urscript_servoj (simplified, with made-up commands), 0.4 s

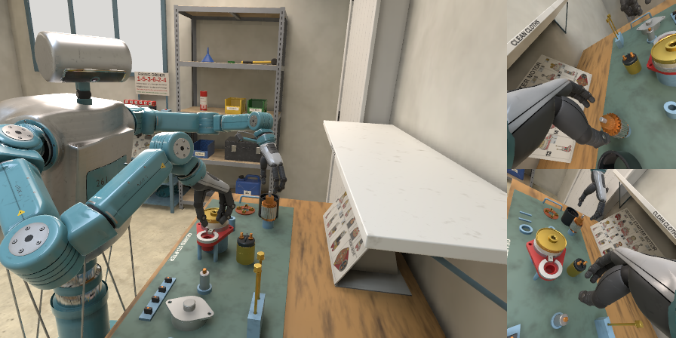R joints 71 41 -46 117 67 -84 18, 499 -128 973, 0 1 -100, 71 70 0, 27, tips 15 26 124, 23 68 126, 7 68 125. L joints 92 44 -73 84 90 -64 -13, 609 192 962, 0 0 -100, -64 77 0, 67, tips 15 -6 125, 23 -88 126, 6 -88 125. Torso joints 240. Base. Camera 689 -817 1327, -13 95 -30, 99 15 4
right: servoj([1.2350, 0.7169, -0.8077, 2.0486, 1.1723, -1.4683, 0.3062])
right: rq_move(182)
right: set_thumb([0.015, 0.026, 0.124])
right: set_index([0.023, 0.068, 0.126])
right: set_middle([0.007, 0.068, 0.125])
left: servoj([1.6094, 0.7666, -1.2746, 1.4681, 1.5766, -1.1219, -0.2215])
left: rq_move(77)
left: set_thumb([0.015, -0.006, 0.125])
left: set_index([0.023, -0.088, 0.126])
left: set_middle([0.006, -0.088, 0.125])
set_torso([0.240])
set_base([0.000, 0.000, 0.0000])

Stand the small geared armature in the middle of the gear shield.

right: rq_move(181)
right: set_index([0.023, 0.069, 0.126])
left: servoj([1.5143, 0.7671, -1.2874, 1.4629, 1.5327, -1.0365, -0.2484])
left: rq_move(76)
left: set_index([0.024, -0.089, 0.126])
set_base([0.000, 0.000, 0.0004])
